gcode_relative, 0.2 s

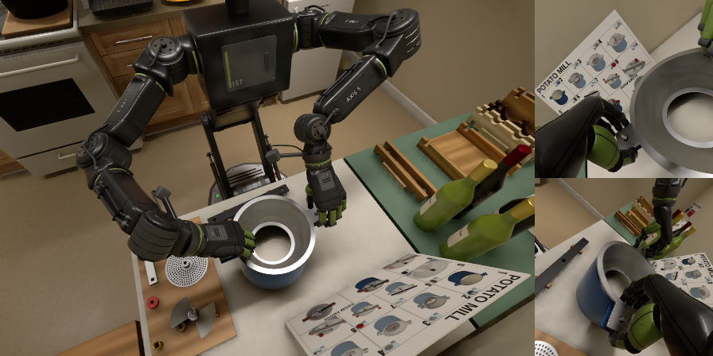R 537 -237 165, 3 1 -100, 1 100 1, 48, tips 15 13 124, 21 75 125, 4 77 125, -12 78 122, -28 74 109. L 541 -7 167, 2 0 -100, -100 3 -2, 35, tips 15 -21 125, 21 -71 126, 4 -71 125, -13 -65 121, -28 -67 109. Base. Camera 775 -247 759, -53 24 -81, 40 91 0

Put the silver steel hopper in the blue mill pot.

T1 G91 G1 X1.2 Y-4.1 Z5.6 A0.5 B-0.3 C-0.2 S32.3
T1 M100 (thumb) 0.5 1.1 0.7
T2 G91 G1 X1.4 Y1.7 Z3.3 A0.0 B0.0 C0.0 S20.7
